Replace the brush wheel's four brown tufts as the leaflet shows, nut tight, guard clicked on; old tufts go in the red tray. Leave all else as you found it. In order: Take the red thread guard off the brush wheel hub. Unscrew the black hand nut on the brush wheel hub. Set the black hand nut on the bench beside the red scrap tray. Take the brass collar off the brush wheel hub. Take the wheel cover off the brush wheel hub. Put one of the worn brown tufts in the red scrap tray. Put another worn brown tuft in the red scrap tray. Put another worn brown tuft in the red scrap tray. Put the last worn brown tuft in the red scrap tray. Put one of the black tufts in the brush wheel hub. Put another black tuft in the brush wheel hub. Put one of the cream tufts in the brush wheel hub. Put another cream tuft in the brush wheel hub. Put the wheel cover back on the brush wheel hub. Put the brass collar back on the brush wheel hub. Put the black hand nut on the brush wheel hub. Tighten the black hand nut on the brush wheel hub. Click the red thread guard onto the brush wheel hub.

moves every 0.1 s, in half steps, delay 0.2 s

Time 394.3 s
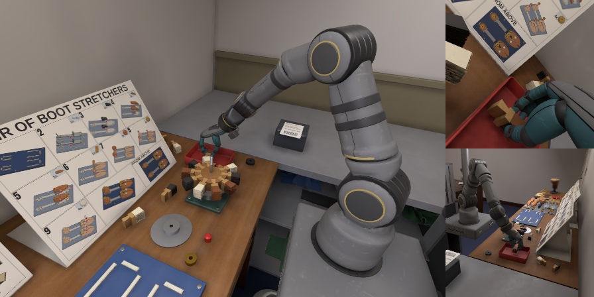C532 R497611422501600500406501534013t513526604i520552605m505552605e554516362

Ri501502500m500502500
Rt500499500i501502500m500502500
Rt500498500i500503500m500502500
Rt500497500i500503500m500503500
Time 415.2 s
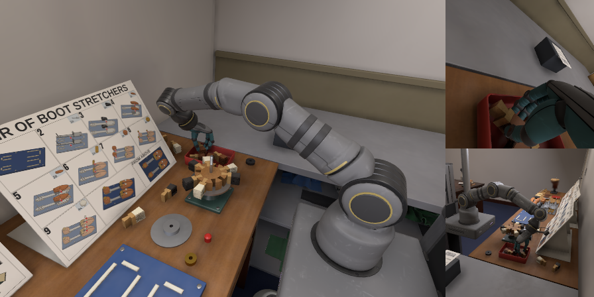C532 R490611430499600501591501542013t512526605i520552605m506553606e528545370

Rt500499500i500502500
Rt500499500i500502500m500502500
Rt500498500i500502500m500502500
Rt501495500i500505500m500505500
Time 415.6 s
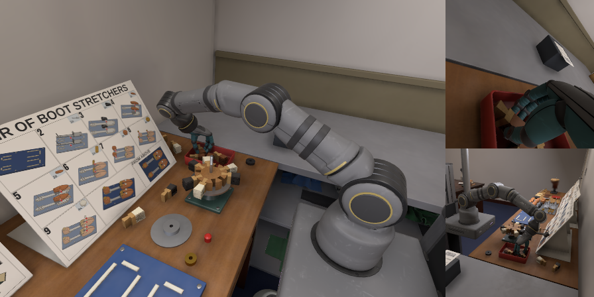C532 R490612430499600501591501542017t512524605i520554605m506554606e528545370

Rt501496499i500503500m500503499
hold
R501496502t500500499
R500480500
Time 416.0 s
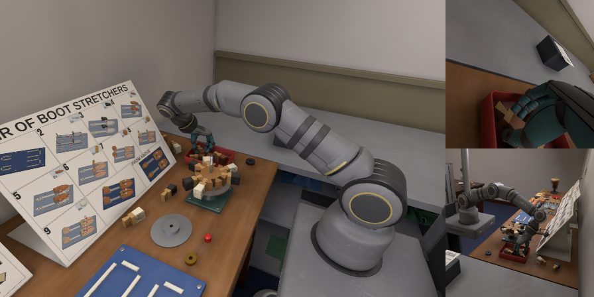C532 R490612430499600501591501542025t513520604i520558605m506558605e528545370

R499458498500496500500t500498500i500503500m500502500
R494434485500480500500
R489420470500458500500i500502500
R482424451500434500500
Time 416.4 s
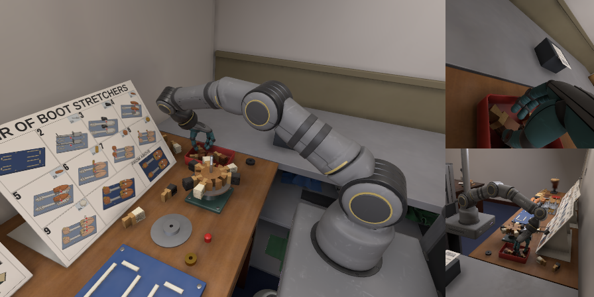C532 R489606429499600501589501546027t512519604i520560605m506559605e529542368

R477438438499418498500e555402443
R474456431499408498500e565412445
R473466429500404500500
R473476429500402500500
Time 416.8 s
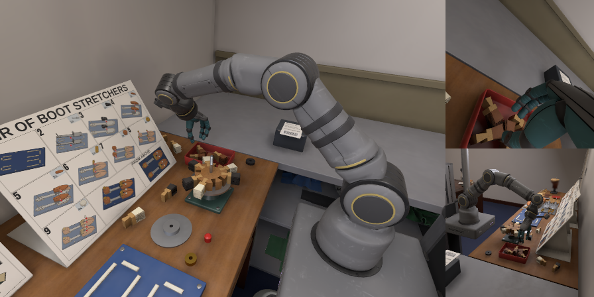C532 R485594419499600500557500582029t512519604i520560605m506560605e538524358

R472482427500402500500
R471490430500402500500
R471496430500402500500
R471502430500402500500
